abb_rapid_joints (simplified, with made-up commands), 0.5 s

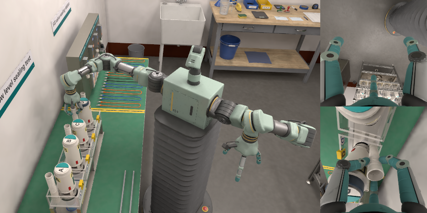R joints 93 92 -92 94 125 -112 108, 336 -610 304, -1 -2 -100, 34 -94 2, 25, tips 0 -18 143, 19 11 145, -18 12 144. L joints 153 75 -116 118 -120 149 -120, 304 400 526, 0 0 -100, -26 -97 0, 142, tips 0 82 147, 71 -41 147, -71 -41 147. Torso joints 492. Base. Camera 1157 539 1447, -65 -42 -63, -57 82 5
T_ROB_R: MoveAbsJ [92.7,92.1,-91.8,93.8,124.9,-111.5,108.2], v10, fine, tool0;
T_ROB_R: g_MoveTo 24.9;
T_ROB_R: Set_thumb [0.0,-17.8,143.3];
T_ROB_R: Set_index [19.1,11.3,144.7];
T_ROB_R: Set_middle [-17.8,11.8,143.9];
T_ROB_L: MoveAbsJ [152.7,74.7,-115.9,118.1,-119.8,148.6,-119.7], v10, fine, tool0;
T_ROB_L: g_MoveTo 142.1;
T_ROB_L: Set_thumb [0.0,82.0,146.6];
T_ROB_L: Set_index [71.1,-41.0,146.5];
T_ROB_L: Set_middle [-71.1,-41.0,146.5];
Set_torso [492.1];
Set_base [0.0,0.0,0.0];

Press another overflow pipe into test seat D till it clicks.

T_ROB_R: MoveAbsJ [93.1,93.5,-90.5,95.6,125.7,-112.7,109.2], v20, fine, tool0;
T_ROB_R: g_MoveTo 38.8;
T_ROB_R: Set_thumb [0.0,20.3,113.2];
T_ROB_R: Set_index [-27.4,-16.0,94.6];
T_ROB_R: Set_middle [27.0,-16.2,95.2];
Set_base [-0.2,-0.1,0.0];
